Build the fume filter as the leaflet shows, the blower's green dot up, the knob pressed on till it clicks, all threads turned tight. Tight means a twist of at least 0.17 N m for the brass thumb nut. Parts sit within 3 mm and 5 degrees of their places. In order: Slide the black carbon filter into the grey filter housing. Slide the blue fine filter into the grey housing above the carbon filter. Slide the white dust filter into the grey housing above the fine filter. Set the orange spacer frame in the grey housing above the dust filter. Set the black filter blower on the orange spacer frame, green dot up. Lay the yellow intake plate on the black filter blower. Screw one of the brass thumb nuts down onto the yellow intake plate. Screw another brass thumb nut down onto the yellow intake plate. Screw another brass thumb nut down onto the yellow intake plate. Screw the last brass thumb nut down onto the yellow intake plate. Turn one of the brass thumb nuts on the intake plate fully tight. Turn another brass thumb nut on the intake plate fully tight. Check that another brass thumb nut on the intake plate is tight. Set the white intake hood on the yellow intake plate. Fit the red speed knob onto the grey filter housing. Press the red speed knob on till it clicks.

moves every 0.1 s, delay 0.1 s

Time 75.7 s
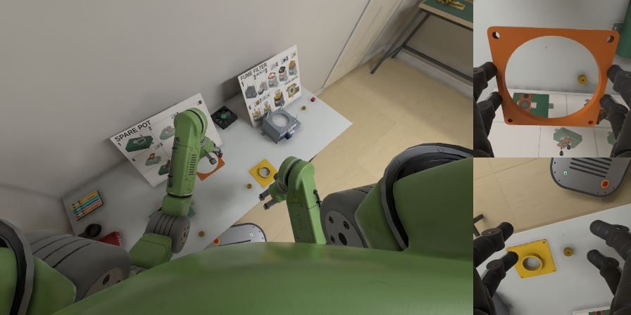C564 R539668287500600500409500459079t518452647i518547646m482548647r482452647e555625213 L468663324500600500422500437113t518564648i518435647m482435647r482564647e454629253

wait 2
B501498500
B504493500
B508485500
B513476500
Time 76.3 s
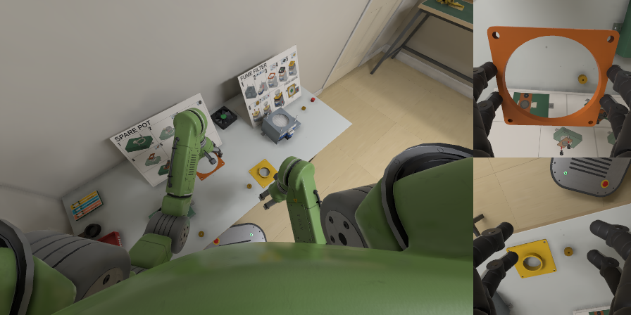C564 R540667287500600501409500459079t518452647i518547646m482548647r482452647e556625214 L469663324500600500422501437113t518564648i518435647m482435647r482564647e455629254

B518468499
B522462499
B525456499
B528450500
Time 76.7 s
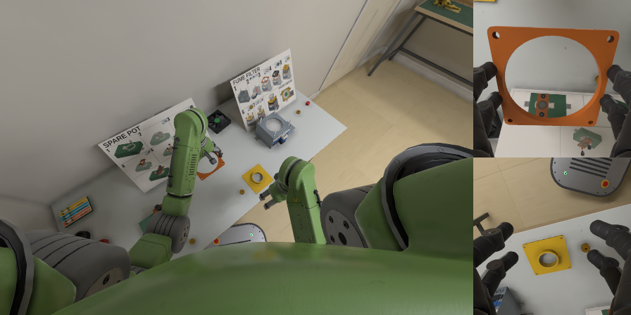C563 R540667287500600501409500459079t518452647i518547646m482548647r482452647e556625214 L469663324500600501422501437113t518564648i518435647m482435647r482564647e455629254

B531445499
B533442499
Lt500464501m500559495r500440494 B534440499
B535438499
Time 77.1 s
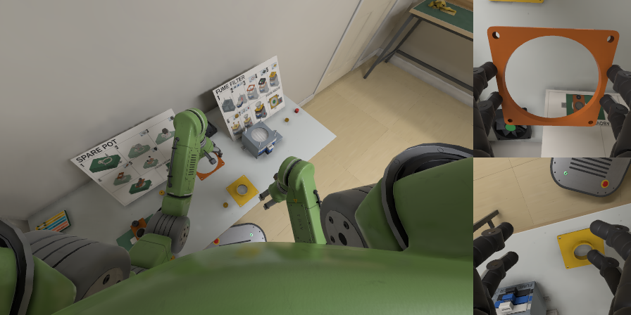C564 R540668287500600501409500459079t518452647i518547646m482548647r482452647e556625214 L468663324500600500422501437113t518564648i518435647m482435647r482564647e455629254

B535437499
B535437499
B534439500
B533442499
